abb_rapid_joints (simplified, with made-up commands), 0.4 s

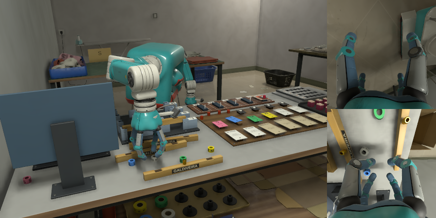R joints -35 101 32 44 104 -91 53, 219 -833 876, 2 -4 -100, -21 -98 4, 40, tips 0 -27 123, 27 0 123, 0 27 123, -27 0 123. L joints -6 84 -51 134 -148 56 9, 147 400 545, -1 1 -100, 57 -82 -1, 126, tips 0 73 123, 73 0 123, 0 -73 123, -73 0 123. Torso joints 283. Base. Camera 443 -1483 1241, -25 91 -33, 97 24 -4
T_ROB_R: MoveAbsJ [-35.0,100.9,32.2,43.6,103.9,-90.7,53.0], v10, fine, tool0;
T_ROB_R: g_MoveTo 40.0;
T_ROB_R: Set_thumb [0.0,-26.7,123.1];
T_ROB_R: Set_index [26.7,0.0,122.7];
T_ROB_R: Set_middle [0.0,26.7,123.0];
T_ROB_R: Set_ring [-26.8,0.0,123.0];
T_ROB_L: MoveAbsJ [-6.2,84.1,-51.4,134.2,-147.5,55.5,8.6], v10, fine, tool0;
T_ROB_L: g_MoveTo 126.1;
T_ROB_L: Set_thumb [0.0,72.7,123.1];
T_ROB_L: Set_index [72.8,0.0,123.1];
T_ROB_L: Set_middle [0.0,-72.8,123.1];
T_ROB_L: Set_ring [-72.8,0.0,123.1];
Set_torso [283.2];
Set_base [0.0,0.0,0.0];

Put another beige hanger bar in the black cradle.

T_ROB_R: MoveAbsJ [-4.7,102.9,-1.2,35.7,107.1,-90.8,48.2], v400, fine, tool0;
T_ROB_R: g_MoveTo 40.4;
T_ROB_R: Set_thumb [0.0,-26.8,123.1];
T_ROB_R: Set_index [26.1,0.0,122.9];
T_ROB_R: Set_middle [0.0,27.0,123.1];
T_ROB_R: Set_ring [-26.3,0.0,123.3];
T_ROB_L: MoveAbsJ [-6.2,84.1,-51.4,134.3,-147.5,55.6,8.6], v10, fine, tool0;
Set_base [0.2,0.0,0.0];
